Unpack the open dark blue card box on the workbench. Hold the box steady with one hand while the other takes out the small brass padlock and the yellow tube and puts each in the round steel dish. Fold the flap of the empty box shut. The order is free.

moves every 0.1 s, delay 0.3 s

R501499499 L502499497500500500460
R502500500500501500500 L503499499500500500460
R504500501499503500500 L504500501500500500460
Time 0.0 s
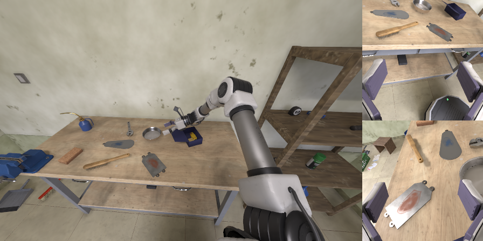C536 R475623394407535488495522597096e549546351 L365603274543536583590474464096e364565155

R507501503499505500500 L506501502500501500460
R509501505499507500500 L506501503501501501460
R511502506498509499500 L507501504501501501460
R513503507497512498500 L508502506
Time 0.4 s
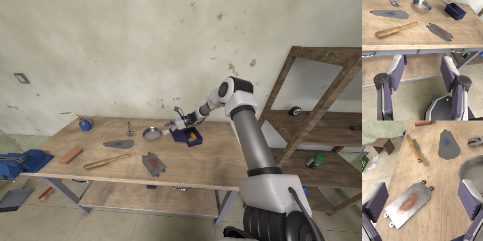C536 R476624394407536491499523597096e550546351 L365604275544535583589474464040e364561157

R514503508497513498500 L511503510501501500500
R515503509497513498500 L515505515502502500500
R516504510497513497500 L518507520502502501500
R516504510497513497500 L519509524502502501500
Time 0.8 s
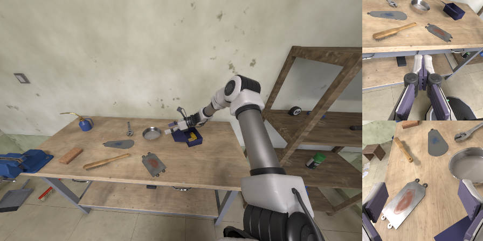C536 R480625397407537504515526595096e556545350 L368605278545535582589475462000e364553165

R516504510498513496500 L523511528502503501500
R516504509497512496500 L526512533503504501500
R517504509497512495500 L529514538504504501500
R517504509497512495500 L532515541504504501500
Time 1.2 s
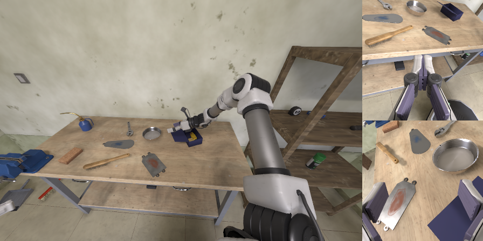C536 R486627402411542520534529590096e563543349 L376609288548533581588476458000e365539186

R517504510497512494500 L533515542504504501500
R517504509497512493500 L534515542504504501500
R517504509497512493500 L533516542505504501500
R517503509497511493500 L533516541505504501500
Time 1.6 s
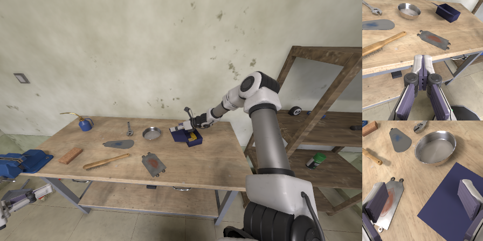C536 R492629405418548531548530582096e567542347 L387615303552531580586479452000e370533212

R517504509497510492500 L533515542505505501500
R517504509497510491500 L533515542504505501500
R516504509497510491500 L532515542504504501500
R516503508497510491500 L532515542504504501500
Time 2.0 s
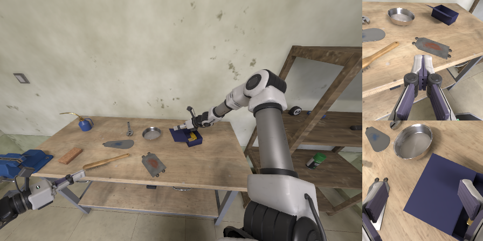C536 R500631410430559542566528570096e570540345 L402623323557527577582484445000e387537251

R516504507496510490500 L532515541505504501500
R516504507496510490500 L532515541505505501500
R515504507497509490500 L531514540504504500500
R515503507498508491500 L529513538503504500500
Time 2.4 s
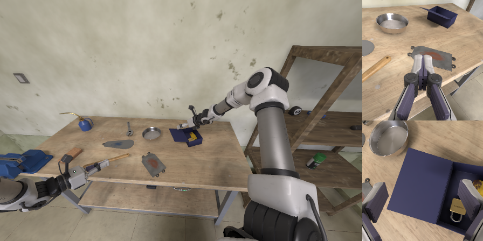C536 R507633414445569547578522559096e569538344 L415630341562525575578489439000e402546269

R515503506497508491500 L528513537504504501500
R515503505496508490500 L529514539504504501500
R515504506496508490500 L531514541504504501500
R514504505496507490500 L530514542504504501500
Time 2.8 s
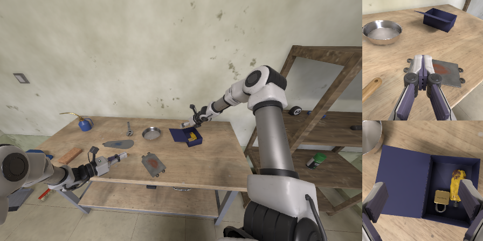C536 R514635418460577550587514548096e567537344 L428637358567522571574493433000e413559280

R512503504497507492500 L528513538504503501500
R509501502498505494500 L521509529503502501500
R506500500499503496500 L514505519502501501500
R504500499499502497500 L508502511
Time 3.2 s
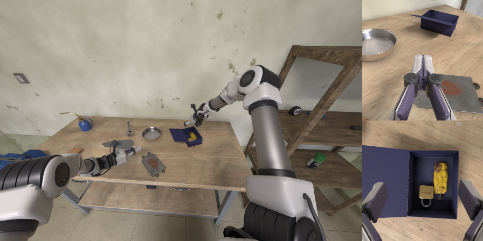C536 R519637421475584548592505539096e563537344 L440643373571519568570497428000e419572285

R503500499499502497500 L504501506501500500500
L501499502
hold
hold
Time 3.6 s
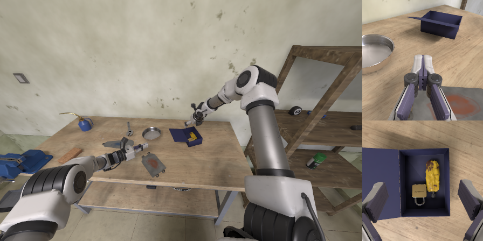C536 R521638423481586548594501535096e561537345 L446646381572518567568499427000e423583287

hold
hold
hold
R500498495
R500498494 L499498497
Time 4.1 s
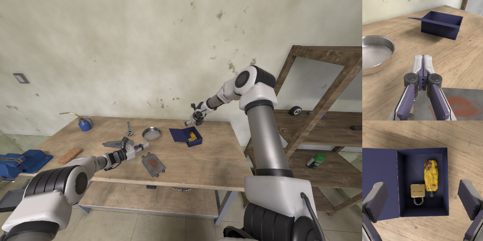C536 R522638423483586547594500534096e560537345 L446646382572518567568500427000e423585287

hold
hold
hold
R500510498501500500466
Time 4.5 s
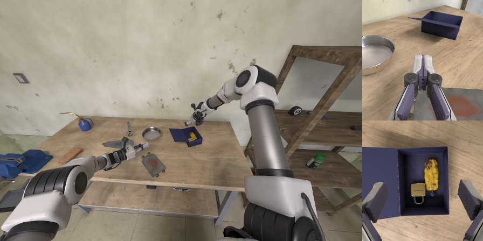C536 R522637422483586547594500534096e560537345 L446646382572518567568500427000e423584287

R500522498
R500530498
R499530498
R499526497 L500498497
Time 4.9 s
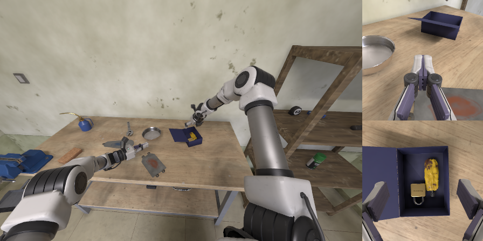C536 R522642422483586548594500534076e559539347 L446646382572518567568500427000e423584287

R500521497
R501518497
R501517497
R500515496
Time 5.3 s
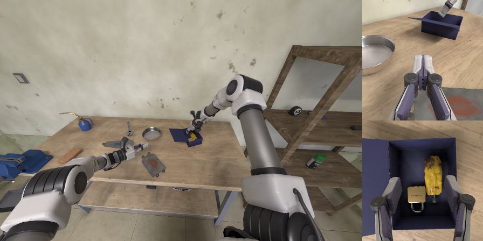C536 R522653422483586548594500534062e555546350 L446646381572518567568500427000e423584287

R500511496
R499505496 L500499498
R500501496
hold
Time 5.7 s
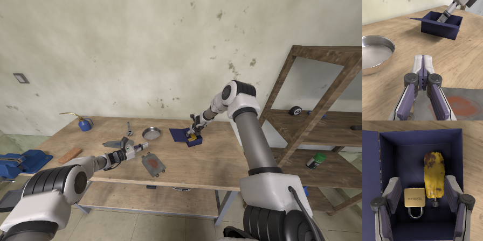C536 R522660423483586548594500534062e553551352 L446646381572518567568500427000e423584287

hold
hold
R499500496500500500521
hold
hold
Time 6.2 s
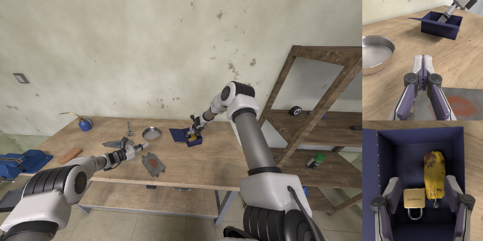C536 R522660423483586548594500534062e553551352 L446646382572518567568500427000e423584287

hold
hold
R500499496
hold
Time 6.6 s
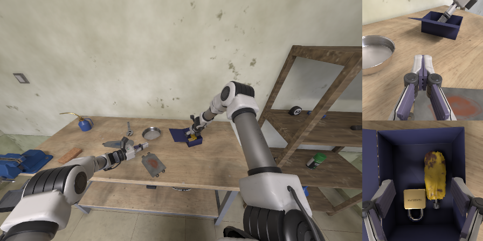C536 R522661423483586548594500534081e552551352 L446646381572518567568500427000e423584287

hold
hold
R498499493501497501500
R496499489501493501500
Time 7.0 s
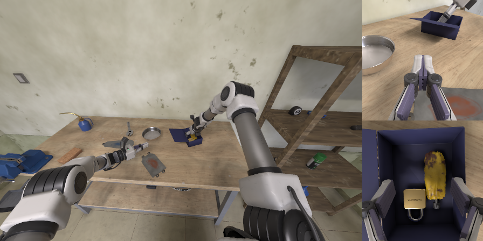C536 R522661423483586548594500534081e552551352 L446646381572518567568500427000e423584287

R494499486501490501500
R493499484501488501500
R492499483500487501500
R492499483500487500500
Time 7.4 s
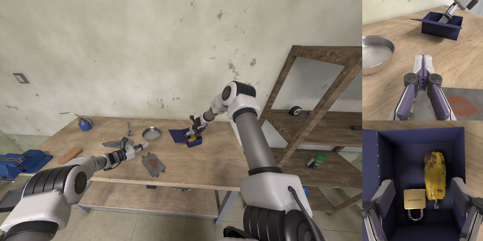C536 R520660420478586546591501542081e554550352 L446646381572518567568500427000e423584287

R491500483500486499500
R490500483499485499500
R489500481499483499500e497501501
R487500480499482499500e498503500
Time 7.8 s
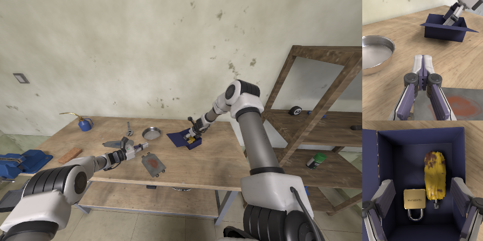C536 R517660415469586542581500559081e556549351 L446646381572518567568500427000e423584287

R486502480500482500500
R485499483501481501500
R485499485501481501500
R485499486500481500500
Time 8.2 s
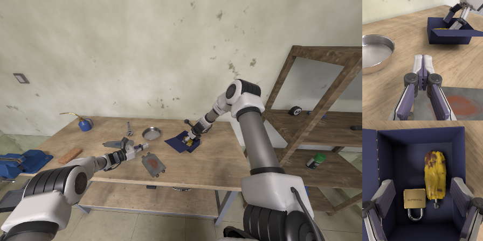C536 R512660408461586532564500577081e557549351 L446646381572518567568500427000e423584287

R485499488500481500500
R484499489500481500500
R484499489500481500500
R483499490500482500500
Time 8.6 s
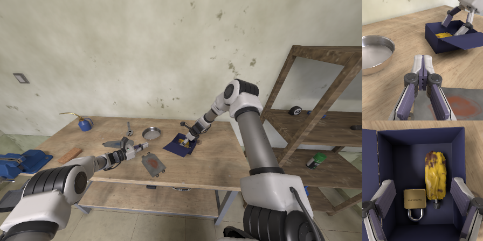C536 R506661404454586522544500590081e555549351 L446646382572518567568500427000e423584287

R483499491500482500500
R482498492500481500500
R482498493500481501500
R482499494500481501500
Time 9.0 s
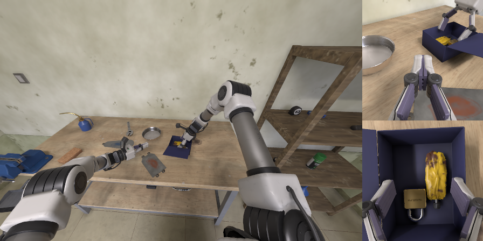C536 R499661400450586508515500599082e547551352 L446646382572518567568500427000e423584287

R481498494500482500500
R480498495500482500500 L502499499
R478498497501482500500 L507503503500501500500
R477499498501481500500 L513507507500502500500
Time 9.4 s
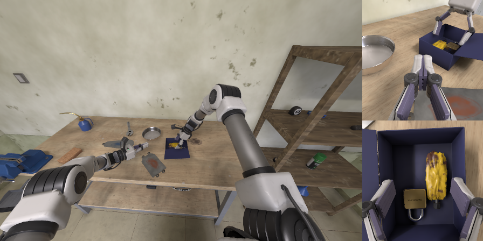C536 R491661398450586493487500599081e539554352 L446646382572518567568500427000e423584287

R478499499500481500500 L517509510500502500500
R480499499500481500500 L517510511499502500500
R481499499500482501500 L514508509499502500500
R481499499500483501500 L510506505500501500500
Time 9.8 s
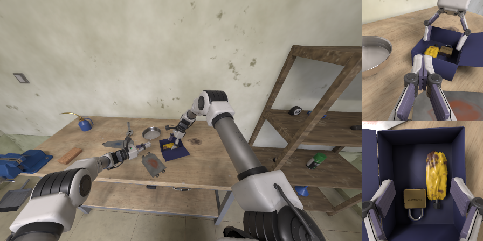C536 R482661397454586480461500592081e529560353 L451649385573518565567499425000e426591287

R484499499501486500500 L506506500
R488499498501490500500 L502508497
R494499498 L500508497
L500507496
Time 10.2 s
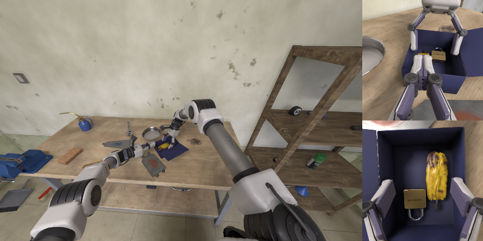C536 R474661398460586469440500580081e521569352 L455652389575519563565499424000e428603286

L501504495
hold
R500499499500500500500
hold
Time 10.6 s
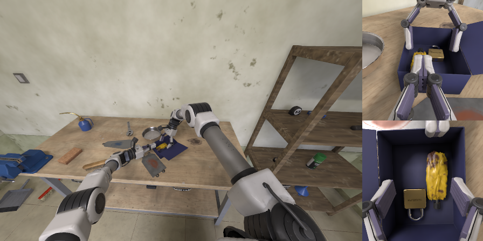C536 R473661398461586468436500577081e519571352 L455655389575519564565499424000e428611284

hold
hold
hold
hold
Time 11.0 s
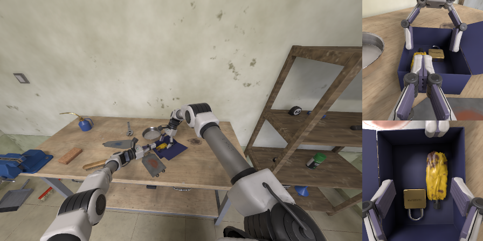C536 R473661398461586468436500577081e519572353 L455656389575518564565499424000e428612284

R501499500
hold
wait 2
R500499500500500500490 L500501495
R500499500500500500490 L500502495e501520494
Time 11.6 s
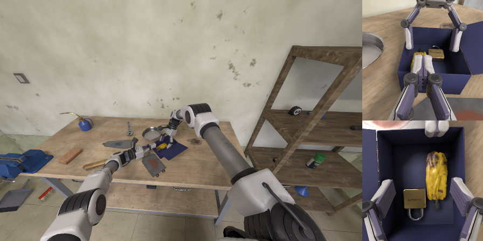C536 R473661398461586468436500577081e519572353 L455656390575518564565499424000e429612284

R501499499501500500490 Le502519495
R499499499501500500467
R494499501505502500500
R489500502508503500500 L501501495
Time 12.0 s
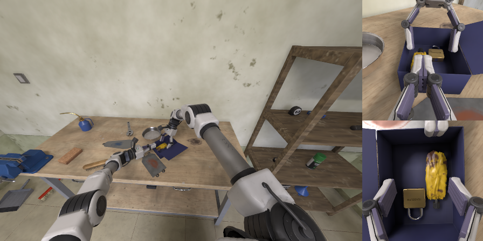C536 R473661399461586468436500577072e519573353 L455656390575518564565499424000e429616283

R488500503510504499500
R489500503509503499500 Le501506499
R493504501506502499500
R497509500
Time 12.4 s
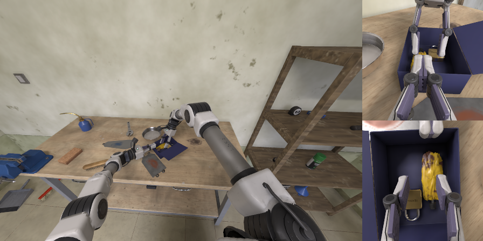C536 R470661400460588475438494578039e517569351 L455656390575518564565499424000e429615283

R500513500
R500513499
R500508499
hold
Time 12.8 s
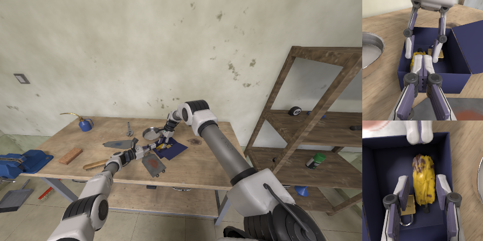C536 R468663401461590483440489579039e516568351 L455656390575518564565499424000e429617283

hold
R501503497
R502501495
R503501495 L500501495
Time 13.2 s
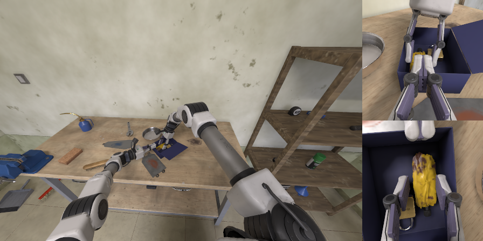C536 R468666401460590484440488579039e516570351 L455656390574518564565499424000e429617283

R503501495
R501500497
R499500499
R498500500
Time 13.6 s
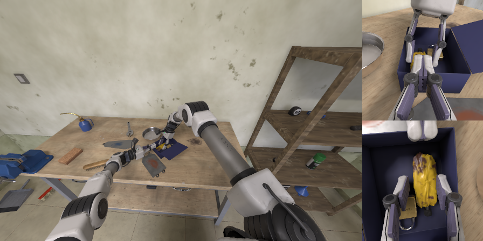C536 R468666400460590484440488579040e516569351 L455656390575518564565499424000e429616283

R498502500
R498503500
R499504499
R500503499
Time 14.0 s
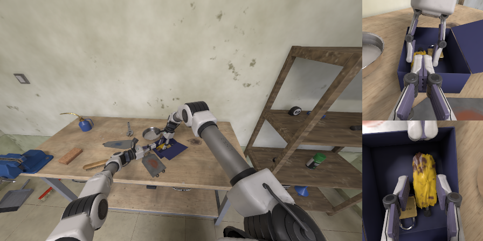C536 R468666400461590483440489579039e516570351 L455656390575518564565499424000e429617283

hold
hold
hold
R499499498500500500493
